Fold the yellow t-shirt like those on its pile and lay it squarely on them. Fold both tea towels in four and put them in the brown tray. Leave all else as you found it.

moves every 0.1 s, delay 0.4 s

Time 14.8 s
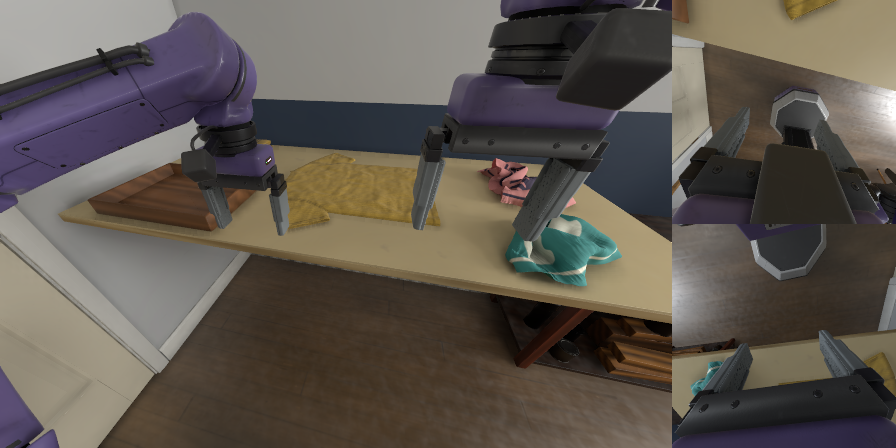C536 R536535298500600500401500517094e592517247 L466557326500600500598500483094e401530280 E510536

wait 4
Re503497501 Le498498501
hold
R500501500e506494503 L500501500e496495502
Re507495503 Le496495502
Re508493504 Le495494503
Re507493503 Le495494503
Re508492504 Le495493503
Re508491504 Le495492503
Re509490504 Le495491504
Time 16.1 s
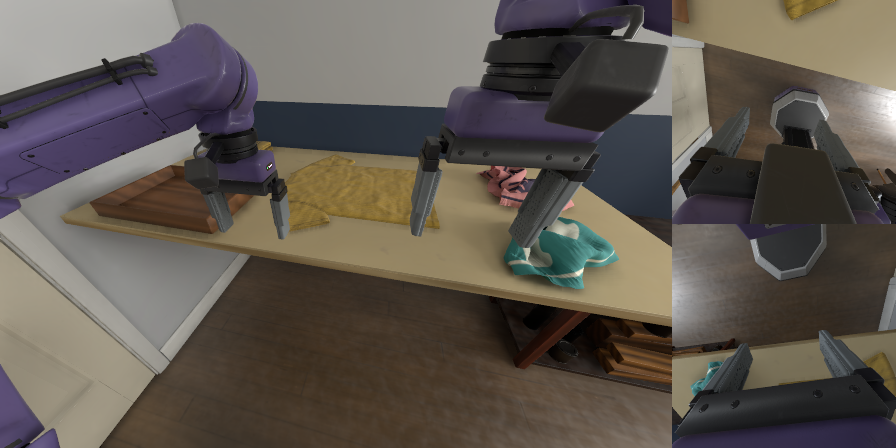C536 R536538298500600500401500517094e594518248 L466559326500600501598500483094e400531281 E510536

Re509489504 Le495491504
Re509489504 Le494490504
Re509488505 Le494489504
Re509487505 Le494488504
Re510486505 Le494488504
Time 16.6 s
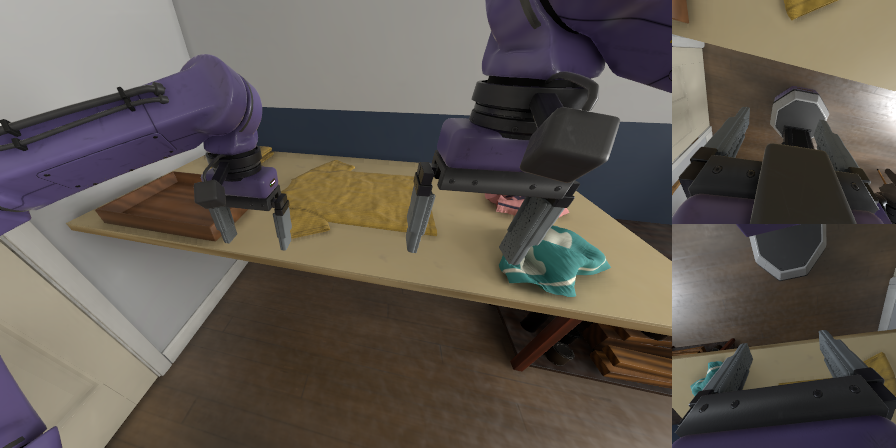C536 R536545298500600500401500517094e598520250 L466566326500600500598500483094e398534282 E510536

Re510486505 Le494487504
Re509485506 Le494486504
Re509485506 Le494486504
Re509485506 Le494486504
Re508485506 Le495486504
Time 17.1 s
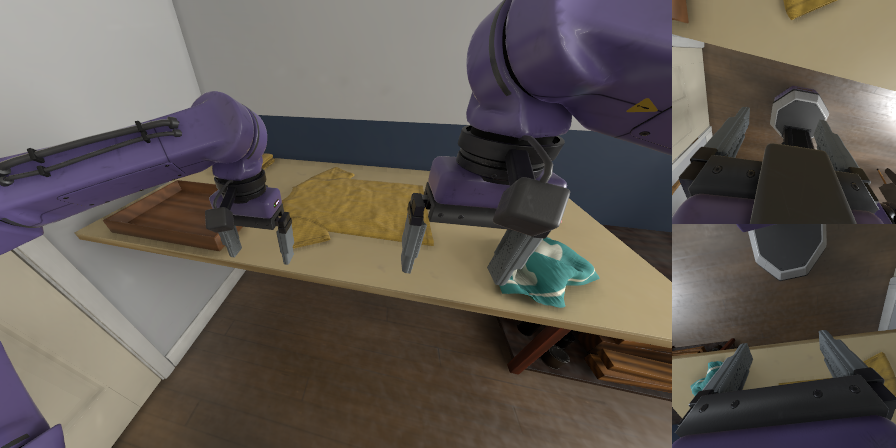C536 R536553298500600500401500517094e601524252 L466574326500600501598500483094e396538284 E510536

Re508485505 Le495486504
Re507484505 Le496486504
Re507484505 Le496485504
Re507484506 Le496485504
Re507484506 Le496484504
